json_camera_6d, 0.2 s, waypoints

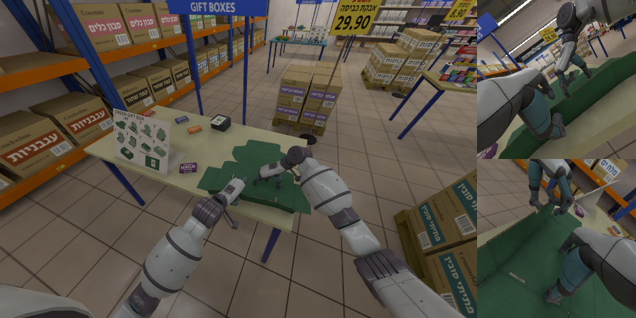R 148 139 848, 1 70 72, -98 -13 14, 69, tips 20 -3 153, 19 119 154, 9 54 92. L 13 161 767, 22 33 92, -42 88 -21, 24, tips 24 -27 133, 25 -89 135, 9 -54 93. Base. Head 8 45. Camera 1498, 0 -71 -71
{"right": {"position": [0.148, 0.139, 0.848], "rotation": [-0.191, 0.705, -0.683, -0.982, -0.134, 0.137], "gripper": 0.069, "thumb": [0.020, -0.003, 0.153], "index": [0.019, 0.119, 0.154], "middle": [0.009, 0.054, 0.092]}, "left": {"position": [0.013, 0.161, 0.767], "rotation": [0.878, 0.343, -0.335, -0.425, 0.880, -0.211], "gripper": 0.024, "thumb": [0.024, -0.027, 0.133], "index": [0.025, -0.089, 0.135], "middle": [0.009, -0.054, 0.093]}, "base": [0.000, 0.000, 0.000], "head": [0.140, 0.785]}

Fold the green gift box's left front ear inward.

{"right": {"position": [0.150, 0.152, 0.857], "rotation": [-0.189, 0.699, -0.690, -0.982, -0.131, 0.136], "gripper": 0.066, "thumb": [0.022, -0.001, 0.153], "index": [0.021, 0.116, 0.155], "middle": [0.009, 0.054, 0.091]}, "left": {"position": [-0.014, 0.168, 0.767], "rotation": [0.869, 0.353, -0.347, -0.446, 0.862, -0.242], "gripper": 0.024, "thumb": [0.024, -0.027, 0.133], "index": [0.025, -0.089, 0.135], "middle": [0.008, -0.054, 0.093]}, "base": [0.000, 0.000, 0.000], "head": [0.140, 0.786]}
